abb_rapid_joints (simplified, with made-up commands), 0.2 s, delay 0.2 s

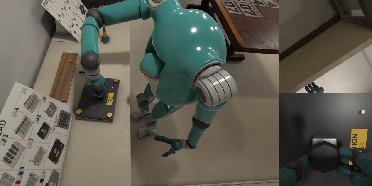R joints 79 32 -65 103 -107 95 102, 405 -15 867, 1 0 -100, -95 32 -1, 33, tips 0 -28 146, 12 24 146, -12 20 145. L joints -11 4 36 25 -42 104 -107, 102 323 610, 97 -19 14, 7 81 58, 126, tips 0 75 145, 12 -74 147, -12 -74 147. Torso joints 469. Base. Camera 380 392 1544, -24 -44 -86, -95 30 12
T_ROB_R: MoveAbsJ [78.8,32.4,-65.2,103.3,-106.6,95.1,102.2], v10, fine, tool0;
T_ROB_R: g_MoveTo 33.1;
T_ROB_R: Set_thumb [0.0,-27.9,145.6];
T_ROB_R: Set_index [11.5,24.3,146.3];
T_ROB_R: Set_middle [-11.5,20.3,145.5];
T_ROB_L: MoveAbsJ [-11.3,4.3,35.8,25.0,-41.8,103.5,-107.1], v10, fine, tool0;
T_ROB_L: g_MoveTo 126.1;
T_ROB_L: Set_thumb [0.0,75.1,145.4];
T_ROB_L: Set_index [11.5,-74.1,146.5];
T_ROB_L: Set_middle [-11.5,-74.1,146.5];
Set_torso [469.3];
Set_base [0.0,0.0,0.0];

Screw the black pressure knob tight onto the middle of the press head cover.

T_ROB_R: MoveAbsJ [78.5,32.4,-65.1,103.5,-106.4,95.7,105.1], v20, fine, tool0;
T_ROB_R: g_MoveTo 19.9;
T_ROB_R: Set_thumb [0.0,-25.7,145.0];
T_ROB_R: Set_index [11.5,22.9,146.3];
T_ROB_R: Set_middle [-11.5,20.9,145.4];
T_ROB_L: MoveAbsJ [-11.4,4.3,35.8,25.2,-41.8,103.5,-107.1], v10, fine, tool0;
